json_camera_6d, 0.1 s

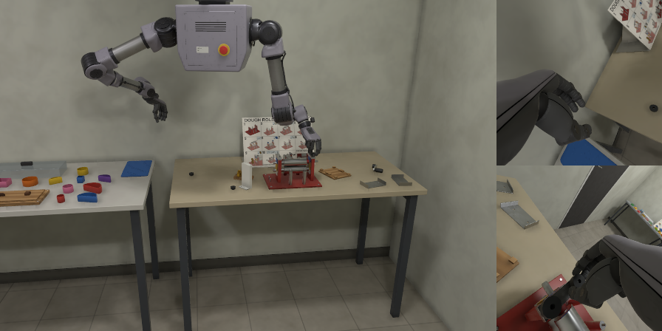R 339 -65 2121, 1 94 35, 53 29 -80, 18, tips 14 30 124, 22 62 125, 5 64 125, -12 42 56, -28 40 51. L -473 -249 2195, 0 94 35, -46 31 -83, 31, tips 15 -24 124, 23 -70 125, 5 -70 125, -13 -70 121, -33 -71 109. Base. Camera 822, 0 -94 -34
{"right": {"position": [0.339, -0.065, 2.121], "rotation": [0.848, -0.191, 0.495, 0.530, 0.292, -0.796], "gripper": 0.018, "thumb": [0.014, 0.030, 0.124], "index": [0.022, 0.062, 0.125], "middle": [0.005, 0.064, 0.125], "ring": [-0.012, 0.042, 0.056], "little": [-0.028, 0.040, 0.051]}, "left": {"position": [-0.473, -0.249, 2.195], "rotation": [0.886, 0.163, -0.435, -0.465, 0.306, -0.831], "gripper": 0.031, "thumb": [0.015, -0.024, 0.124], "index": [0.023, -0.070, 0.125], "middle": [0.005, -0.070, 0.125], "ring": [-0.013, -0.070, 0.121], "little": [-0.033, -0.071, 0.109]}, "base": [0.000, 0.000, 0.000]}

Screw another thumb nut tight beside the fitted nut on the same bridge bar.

{"right": {"position": [0.339, -0.066, 2.120], "rotation": [0.933, -0.122, 0.338, 0.359, 0.319, -0.877], "gripper": 0.003, "thumb": [0.017, 0.047, 0.119], "index": [0.021, 0.055, 0.123], "middle": [0.005, 0.056, 0.122], "ring": [-0.012, 0.043, 0.055], "little": [-0.028, 0.041, 0.050]}, "left": {"position": [-0.473, -0.249, 2.195], "rotation": [0.885, 0.163, -0.435, -0.465, 0.305, -0.831], "gripper": 0.031, "thumb": [0.015, -0.024, 0.124], "index": [0.022, -0.070, 0.125], "middle": [0.005, -0.069, 0.125], "ring": [-0.012, -0.070, 0.121], "little": [-0.033, -0.071, 0.109]}, "base": [0.000, 0.000, 0.000]}
